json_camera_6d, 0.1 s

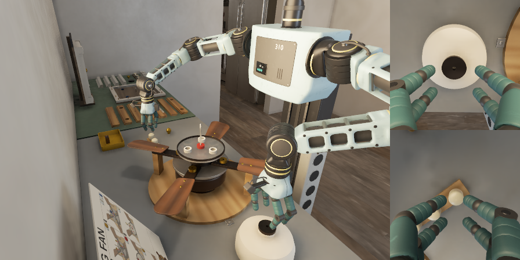R -223 -16 1259, 2 89 45, 20 -45 87, 22, tips 19 -19 131, 19 19 131, -19 19 131, -19 -19 131. L 200 221 671, 1 89 45, -42 -41 81, 54, tips 19 35 131, 19 -35 131, -19 -35 131, -19 35 131. Base. Camera 631, -1 -89 -46
{"right": {"position": [-0.223, -0.016, 1.259], "rotation": [-0.979, -0.072, 0.193, 0.205, -0.450, 0.869], "gripper": 0.022, "thumb": [0.019, -0.019, 0.131], "index": [0.019, 0.019, 0.131], "middle": [-0.019, 0.019, 0.131], "ring": [-0.019, -0.019, 0.131]}, "left": {"position": [0.200, 0.221, 0.671], "rotation": [-0.907, 0.199, -0.372, -0.421, -0.407, 0.810], "gripper": 0.054, "thumb": [0.019, 0.035, 0.131], "index": [0.019, -0.035, 0.131], "middle": [-0.019, -0.035, 0.131], "ring": [-0.019, 0.035, 0.131]}, "base": [0.000, 0.000, 0.000]}

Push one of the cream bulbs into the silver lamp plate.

{"right": {"position": [-0.225, 0.003, 1.273], "rotation": [-0.984, -0.071, 0.166, 0.180, -0.452, 0.874], "gripper": 0.022, "thumb": [0.019, -0.019, 0.131], "index": [0.019, 0.020, 0.131], "middle": [-0.019, 0.020, 0.131], "ring": [-0.019, -0.019, 0.131]}, "left": {"position": [0.200, 0.221, 0.671], "rotation": [-0.907, 0.200, -0.371, -0.421, -0.408, 0.810], "gripper": 0.054, "thumb": [0.019, 0.035, 0.131], "index": [0.019, -0.035, 0.131], "middle": [-0.019, -0.035, 0.131], "ring": [-0.019, 0.035, 0.130]}, "base": [0.000, 0.000, 0.000]}
